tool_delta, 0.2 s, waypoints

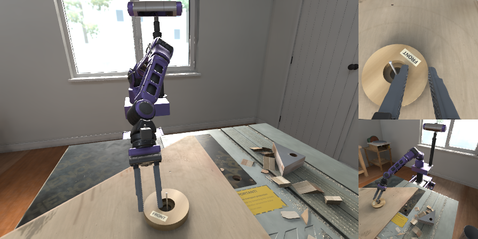R -74 341 327, 16 71 -68, -98 1 -22, 33. Camera 379, -1 36 93, 100 1 0

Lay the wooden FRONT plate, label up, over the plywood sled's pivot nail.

R499500501499500499511
